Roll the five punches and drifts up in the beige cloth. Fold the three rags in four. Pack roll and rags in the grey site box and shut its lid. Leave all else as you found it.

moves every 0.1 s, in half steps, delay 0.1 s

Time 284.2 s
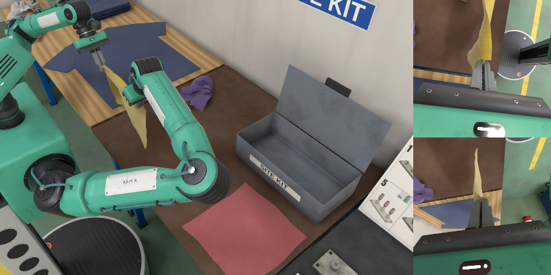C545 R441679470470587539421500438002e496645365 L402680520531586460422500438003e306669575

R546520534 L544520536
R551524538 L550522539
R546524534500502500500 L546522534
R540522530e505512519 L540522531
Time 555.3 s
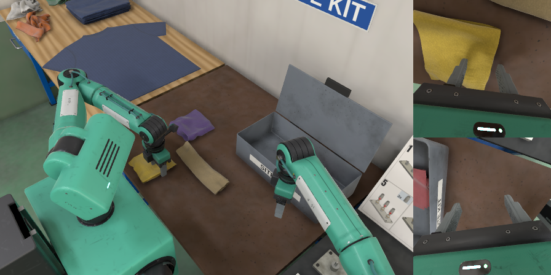C545 R550710391500600500451500413082e579665303 L452744452496600506562507422055e377682500

R468510474500530500500e499494486 L499508498
R474506478500526500503 L497506499
R483504483500518500500 L499504498
R489504489500510500500 L499502498
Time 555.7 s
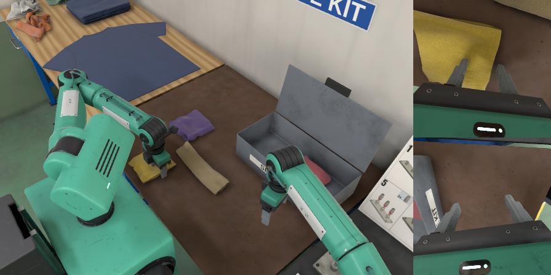C545 R545712387500600500436500423085e579664300 L452746452496600505562507422055e377683500

R493502494
R497500497500502500500
hold
hold
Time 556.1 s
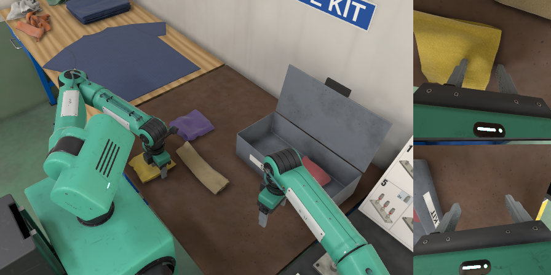C545 R544713386500600500433500426085e579664300 L452746452496600505562507422055e377683500

L500500500
hold
L499502498
L499504498
hold
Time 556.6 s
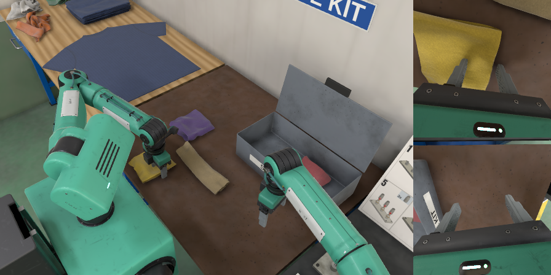C545 R544713386500600500433500426085e579664300 L452747452496600506562507422055e377684500

L499502498
L499504498
hold
L497504499500500500494
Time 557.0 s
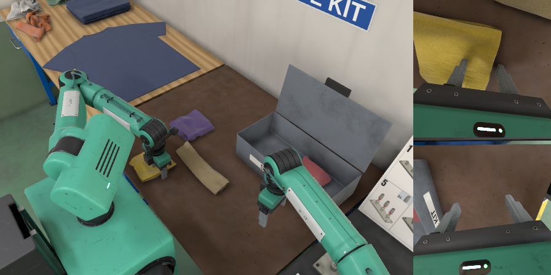C545 R544713386500600500433500426085e579664300 L452748452496600506562507422055e377684500

hold
L494502502501500502493
L493502505
L495502504502500499492
